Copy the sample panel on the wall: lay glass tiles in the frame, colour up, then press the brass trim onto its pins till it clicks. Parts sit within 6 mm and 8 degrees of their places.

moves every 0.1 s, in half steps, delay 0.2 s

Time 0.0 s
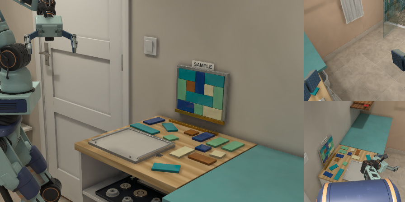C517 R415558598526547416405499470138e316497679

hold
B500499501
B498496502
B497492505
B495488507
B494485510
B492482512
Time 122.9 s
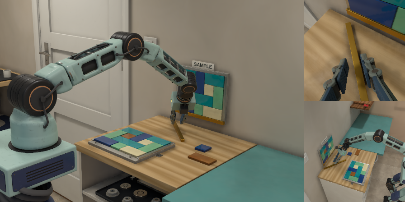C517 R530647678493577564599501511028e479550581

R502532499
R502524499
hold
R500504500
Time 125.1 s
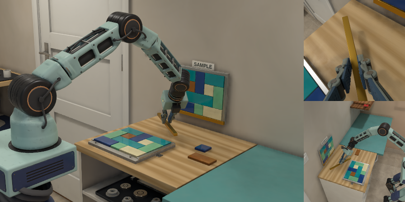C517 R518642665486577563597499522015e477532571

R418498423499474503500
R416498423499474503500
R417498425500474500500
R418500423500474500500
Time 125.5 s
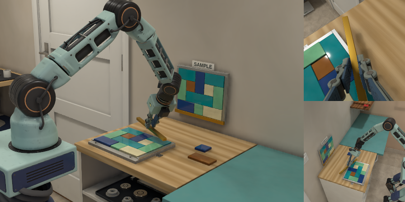C517 R498642646473577558591499542015e476523561

R420502424499474503500
R421504425499474503500
R426512430501476502500
R432520434501478502500
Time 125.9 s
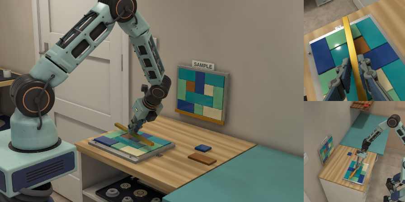C517 R481642629463577552581499558015e473516554

R444522446498482501500
R462518464498488501500
R478510479500492500500
hold
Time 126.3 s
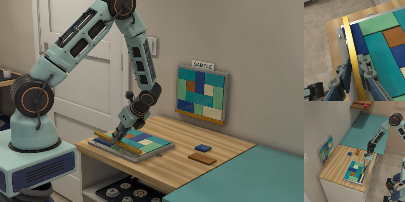C517 R467646615455577546571499570015e473514550

R499500498
hold
hold
R502502499499500503500
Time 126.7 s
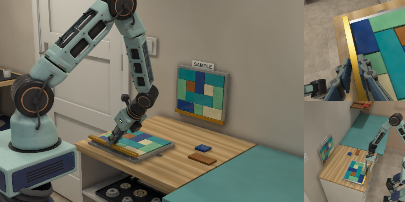C517 R464647613454577544569499573015e473514550

R502506499
R500508500
R499508498
hold
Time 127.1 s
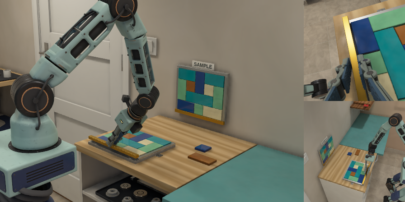C517 R464648613453577544569500573015e474515551

R499502498
hold
hold
hold
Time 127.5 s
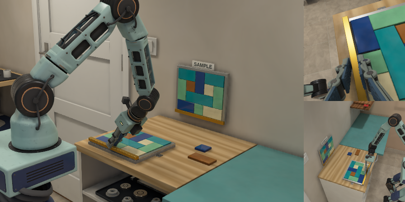C517 R464650612453577544569500573015e475516551

R497502499500500500510
R498502501500500500506
R500502500
hold
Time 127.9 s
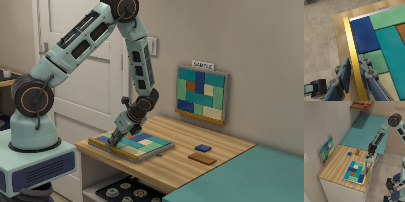C517 R464650612453576544568500573021e475516551

R501500502
R500494504
R500492504
hold
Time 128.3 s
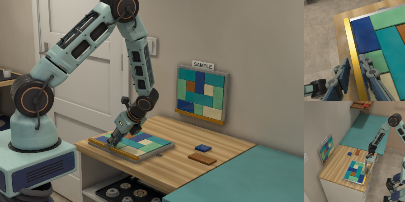C517 R464650612453576544568500573022e475516551

hold
hold
R500500500500500500479
hold
hold
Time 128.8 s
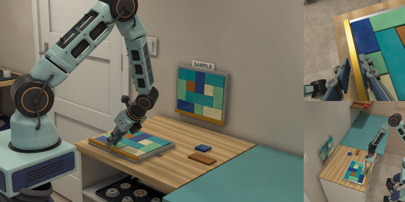C517 R464649613453577544568500573022e474515551

hold
hold
hold
R500502500
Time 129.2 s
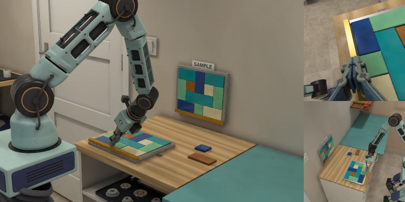C517 R464649613453577544568500573000e474515551

R500506500
R501510502
R501512502
R500516500
R500524500
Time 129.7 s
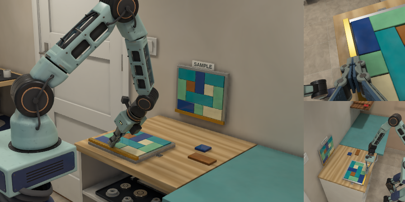C517 R464649613453576544568500573000e475516551

R500524500
hold
hold
R500514500
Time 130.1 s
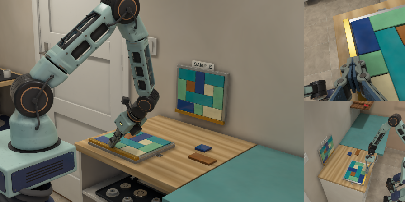C517 R464650613452576545568500573000e476517551

R500506500
R500498500
R500494500497500499500
R500494500
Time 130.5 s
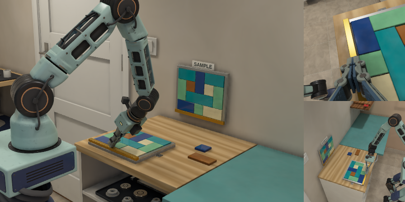C517 R464650613453576544568500573000e475516551

hold
hold
R500498500500500500521
hold
hold
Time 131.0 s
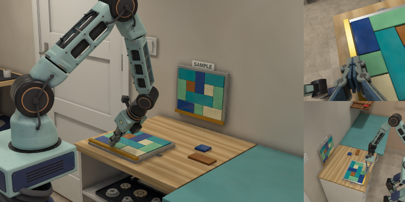C517 R464649613453577543568501573000e474515551

hold
hold
hold
R500502500
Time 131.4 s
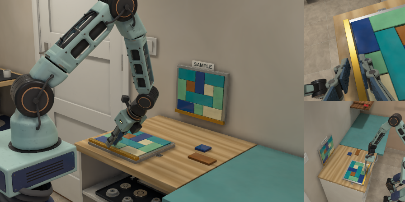C517 R464648613453577543568500573021e474515551

R500506500
R502510499
hold
hold
hold
